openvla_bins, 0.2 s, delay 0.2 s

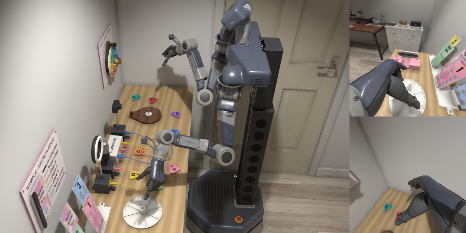R -63 -344 2131, -65 60 47, -1 -62 78, 96, tips 15 -12 123, 21 106 124, 4 106 125, -13 107 122, -28 104 102. L -138 306 1525, -60 74 29, -36 -58 73, 70, tips 15 12 123, 15 -103 125, 6 -44 75, -10 -40 69, -21 -39 61. Base. Camera 2148, 1 -79 -62

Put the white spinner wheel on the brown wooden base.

128 128 128 128 128 128 255 128 128 128 128 128 128 128 128 128 128 128 128 128 128 128 134 145 151 130 107 107 123 128 126 128 128 134 128 128 128 128 128 128 128 128 128 128 128 128 128
